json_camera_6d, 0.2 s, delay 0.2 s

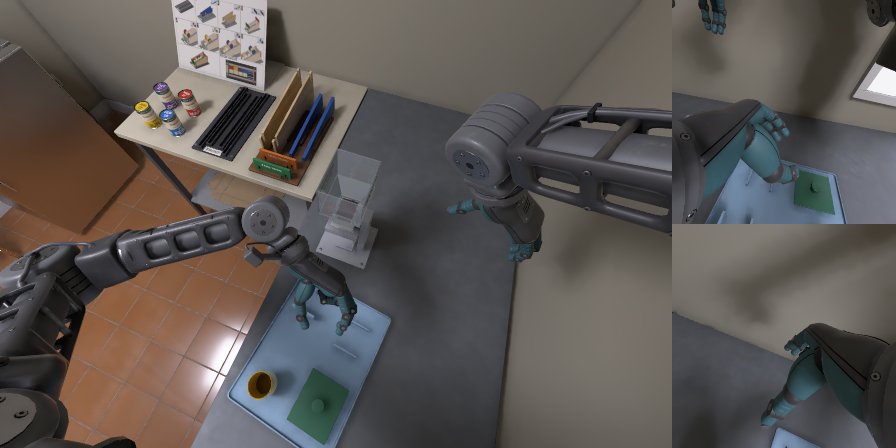R 255 4 481, -5 28 96, 87 48 -9, 96, tips 15 -12 123, 21 106 124, 4 106 125, -13 107 122. L -25 187 524, -5 95 30, -100 -7 4, 49, tips 15 -15 124, 24 -79 125, 6 -80 125, -10 -40 67. Base. Head 22 63. Camera 803, 0 -45 -89
{"right": {"position": [0.255, 0.004, 0.481], "rotation": [0.488, -0.831, 0.266, 0.871, 0.482, -0.093], "gripper": 0.096, "thumb": [0.015, -0.012, 0.123], "index": [0.021, 0.106, 0.124], "middle": [0.004, 0.106, 0.125], "ring": [-0.013, 0.107, 0.122]}, "left": {"position": [-0.025, 0.187, 0.524], "rotation": [-0.054, 0.302, -0.952, -0.997, -0.068, 0.035], "gripper": 0.049, "thumb": [0.015, -0.015, 0.124], "index": [0.024, -0.079, 0.125], "middle": [0.006, -0.080, 0.125], "ring": [-0.010, -0.040, 0.067]}, "base": [0.000, 0.000, 0.000], "head": [0.386, 1.105]}

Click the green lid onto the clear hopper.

{"right": {"position": [0.256, 0.004, 0.481], "rotation": [0.488, -0.831, 0.266, 0.871, 0.482, -0.094], "gripper": 0.096, "thumb": [0.015, -0.012, 0.123], "index": [0.021, 0.106, 0.124], "middle": [0.004, 0.106, 0.125], "ring": [-0.013, 0.107, 0.122]}, "left": {"position": [-0.034, 0.268, 0.578], "rotation": [-0.022, 0.273, -0.962, -1.000, -0.023, 0.016], "gripper": 0.050, "thumb": [0.015, -0.015, 0.124], "index": [0.024, -0.079, 0.125], "middle": [0.006, -0.079, 0.126], "ring": [-0.010, -0.041, 0.066]}, "base": [0.000, 0.000, 0.000], "head": [0.384, 1.105]}
